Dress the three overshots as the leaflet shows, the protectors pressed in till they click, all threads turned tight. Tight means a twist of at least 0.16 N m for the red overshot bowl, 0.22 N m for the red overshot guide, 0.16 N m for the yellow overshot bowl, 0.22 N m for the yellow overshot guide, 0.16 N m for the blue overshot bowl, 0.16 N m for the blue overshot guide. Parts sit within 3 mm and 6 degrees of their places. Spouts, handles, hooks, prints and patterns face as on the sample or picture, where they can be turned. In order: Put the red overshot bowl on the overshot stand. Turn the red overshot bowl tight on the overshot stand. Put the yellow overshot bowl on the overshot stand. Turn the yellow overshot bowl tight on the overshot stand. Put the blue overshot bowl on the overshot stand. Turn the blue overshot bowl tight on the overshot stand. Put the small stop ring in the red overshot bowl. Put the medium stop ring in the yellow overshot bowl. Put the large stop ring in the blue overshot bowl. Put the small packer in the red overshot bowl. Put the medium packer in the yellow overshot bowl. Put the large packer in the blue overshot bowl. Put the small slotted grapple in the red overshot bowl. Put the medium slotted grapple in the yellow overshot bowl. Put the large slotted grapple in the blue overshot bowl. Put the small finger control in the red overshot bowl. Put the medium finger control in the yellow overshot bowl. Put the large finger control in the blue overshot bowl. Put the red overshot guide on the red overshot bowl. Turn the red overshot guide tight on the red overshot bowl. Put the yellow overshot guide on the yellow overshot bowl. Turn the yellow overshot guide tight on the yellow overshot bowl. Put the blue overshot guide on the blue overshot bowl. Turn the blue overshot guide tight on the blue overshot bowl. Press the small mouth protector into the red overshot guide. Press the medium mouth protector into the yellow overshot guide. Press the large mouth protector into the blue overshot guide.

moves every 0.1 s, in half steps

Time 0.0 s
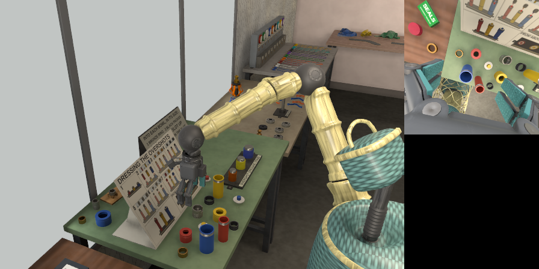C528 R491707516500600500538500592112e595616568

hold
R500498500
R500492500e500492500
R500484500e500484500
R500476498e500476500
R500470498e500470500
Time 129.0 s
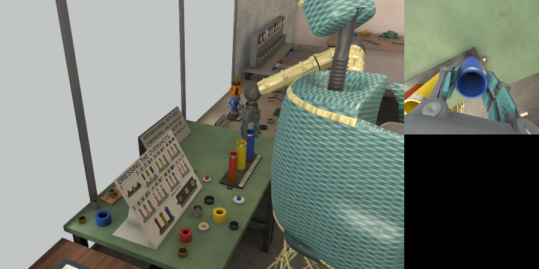C528 R560729674500600500593500537053e668617664

R504500499500532500500
R504500499500532500500
R506500501500532500500
R504500499500530500500
R506500499500520498500
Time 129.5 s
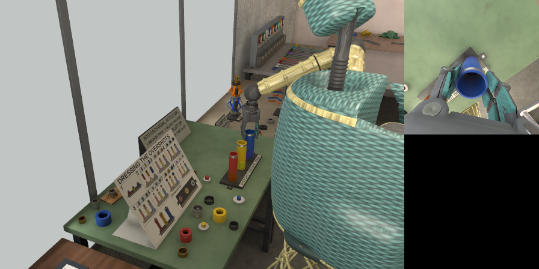C528 R560729674500600500599500510053e668617664

hold
hold
R506500499502514498500
R506500499502528498500
R506500499500532498500
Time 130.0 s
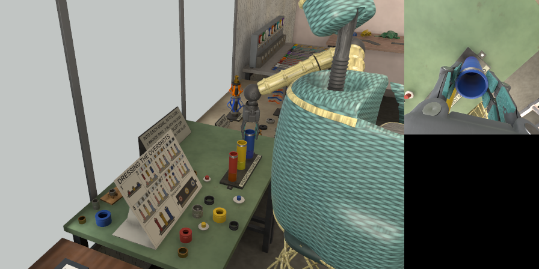C528 R560729674500600500600500497053e668617664

R506500499500532498500e504506499
R506500499500532498500
R506500499502530498500
R506500499502520498500
hold
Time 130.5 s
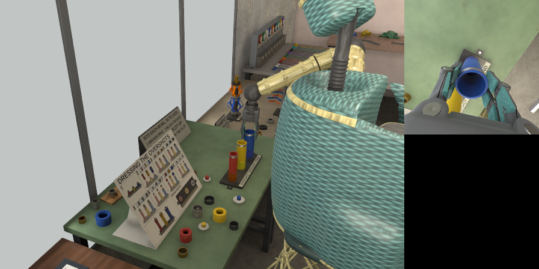C528 R560729674500600500597500474053e668617664

hold
R506500499500514498500
R506500499500528498500
R506500499500532498500
R506500499500532498500
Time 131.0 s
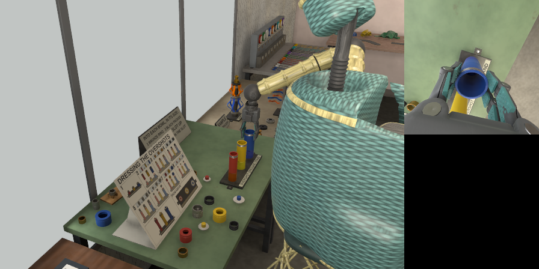C528 R560729674500600500590500457053e668617664

R506500499500532498500
R506500499500530498500
R506500499500520498500
hold
hold
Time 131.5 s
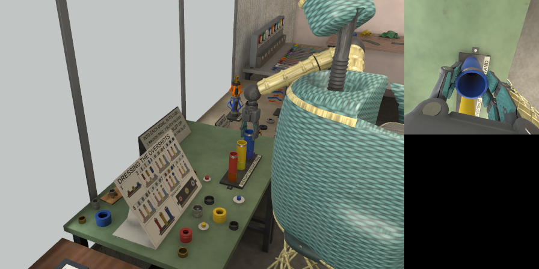C528 R560729674500600500582500443053e668617664

R506500499500514498500e506508499
R506500499500528498500
R506500499500532498500
R506500499502532498500
R506500499502532498500
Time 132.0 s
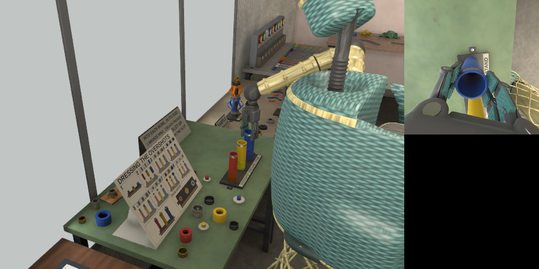C528 R560729674500600500566500425053e668618664

R506500499500530500500
R506500499500520500500
hold
hold
R506500499502514498500
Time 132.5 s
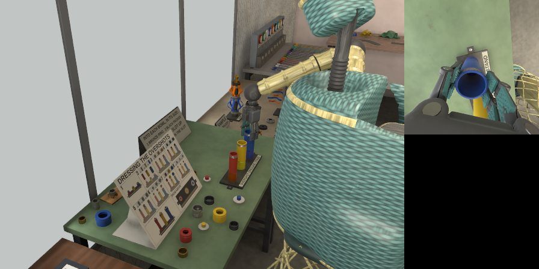C528 R560729674499600500556500417053e668618664

R506500499502526498500
R506500499502532498500
R506500499500532498500
R506500499500532498500
R506500499500530498500
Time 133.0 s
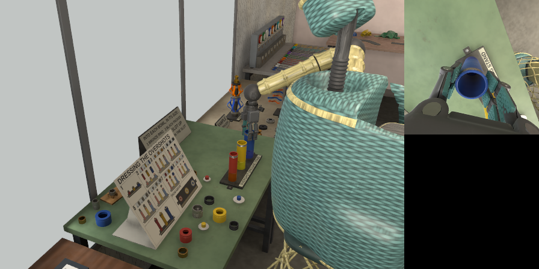C528 R560729674499600500531500405053e668617664

R506500499500520498500e504506499
hold
hold
hold
R500498498500500500500
hold
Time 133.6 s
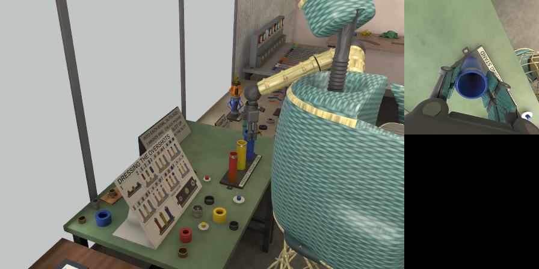C528 R560729674499600500526500403053e668618664

hold
hold
R500498498
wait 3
R500498498500500500510
R500498498500500500508
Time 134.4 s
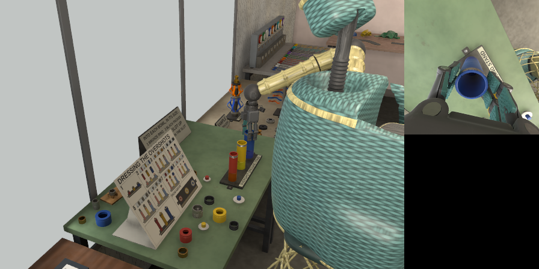C528 R560729674499600500526500403063e668618664

hold
hold
R500500498500492498500
R504500499502456498500
R506500499500418500500
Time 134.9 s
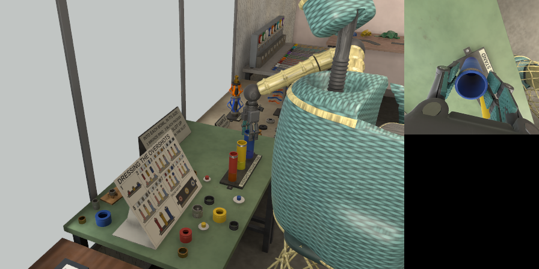C528 R560730674500600500547500412061e667617664

R504500497500400500500e506504499
R502498498500398500500
R500498498500398498500
R498500498500398498500e496498501
R500500498500398500500
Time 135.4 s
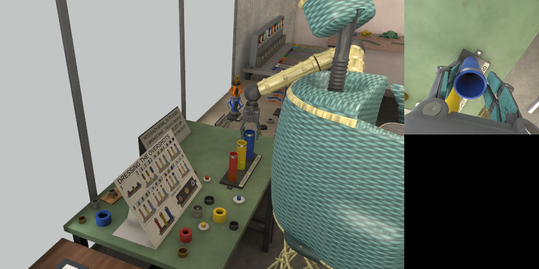C528 R561730674500600500599500487061e668617664

R502498498500400500500
R500496500500428500500
R498500498500468500500
hold
R500498498500500500483
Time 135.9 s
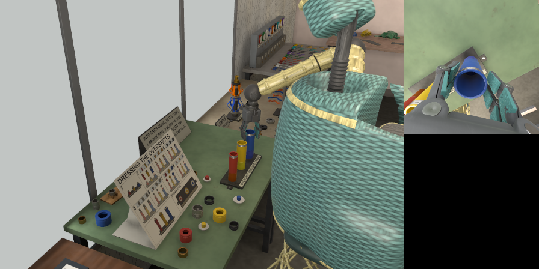C528 R561730674500600500596500528061e668617664

hold
hold
hold
R506500499500502498500
hold
hold
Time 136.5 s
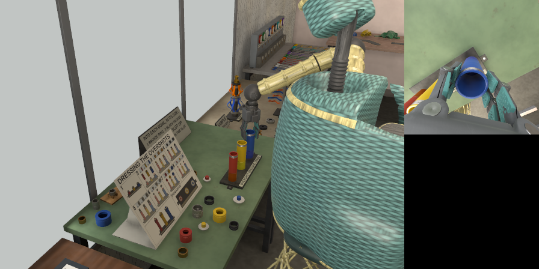C528 R560729674499600500596500528053e668617664

R506500499500514498500
R506500499500526498500
R506500499500532498500e502508500
R506500499500532498500
R506500499500532498500
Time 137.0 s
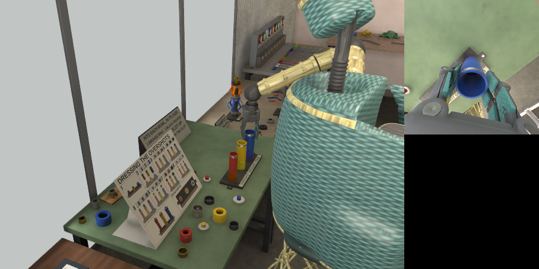C528 R560729674500600500600500505053e668618664

R506500499500530498500
R506500499502520498500
hold
R506500499500502498500
hold
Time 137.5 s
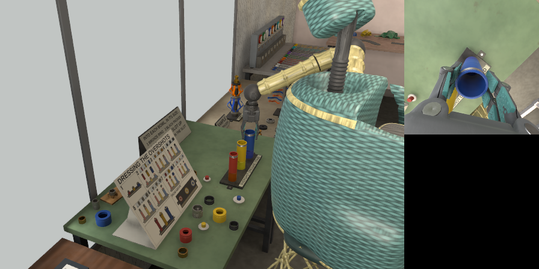C528 R560729674500600500600500494053e668617664

hold
R506500499500514498500
R506500499500526498500
R506500499500532498500
R506500499500532498500
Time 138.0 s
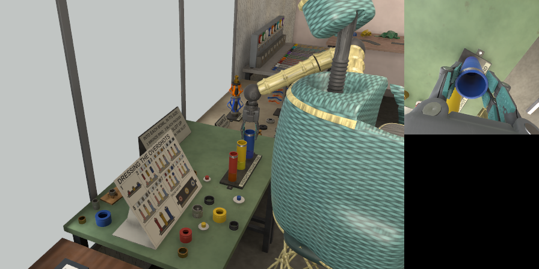C528 R560729674499600500597500476053e668617664

R506500499502532498500
R506500499502532498500
R506500499500520498500
hold
hold
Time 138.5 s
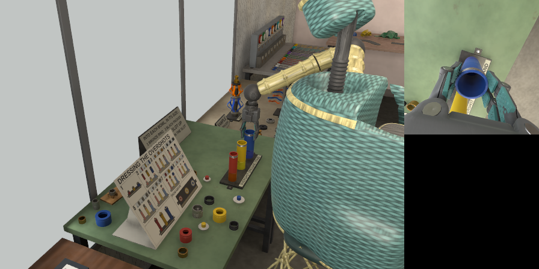C528 R560729674500600500592500460053e667617664

R506500499500514498500e504506499
R506500499500528498500
R506500499500534498500
R506500499500532498500
R506500499502532498500
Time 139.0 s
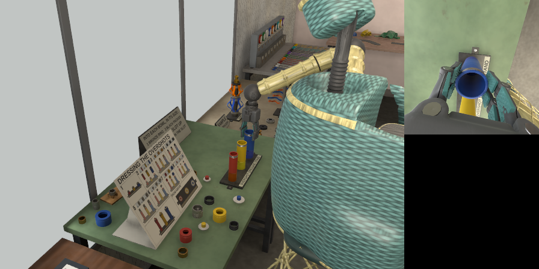C528 R560729674499600500580500440053e668617664

R506500499502530498500
R506500499500520498500
hold
hold
R506500499500514498500
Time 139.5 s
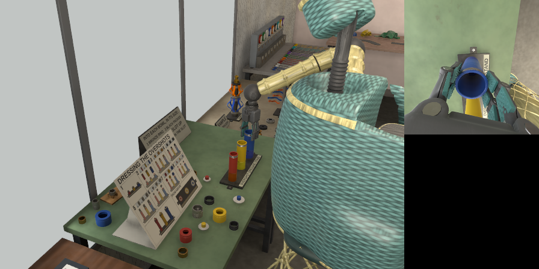C528 R560729674500600500572500430053e668617664

R506500499500526498500e508508500
R506500499500532498500
R506500499500532498500
R506500499500532498500
R506500499500530498500
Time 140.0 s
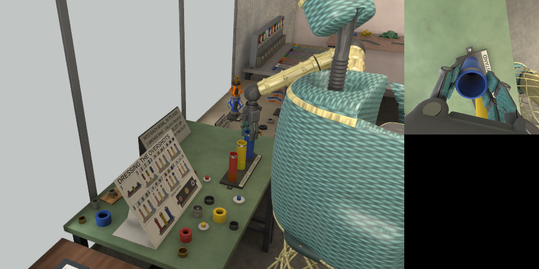C528 R560729674499600500550500413053e668618664

R506500499500520498500
hold
hold
R500498498500500500500
hold
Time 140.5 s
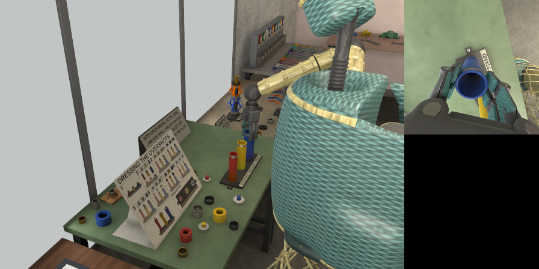C528 R560729674499600500545500411053e668618664

hold
hold
R500498498
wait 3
R500498498500500500510
R500498498500500500508
hold
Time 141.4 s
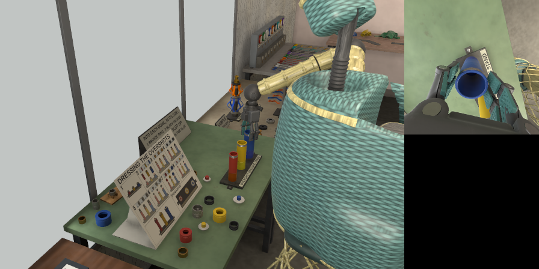C528 R560729674499600500545500411062e668618664

hold
hold
R502500500502476498500
R506500499502434498500
R504500497500406498500
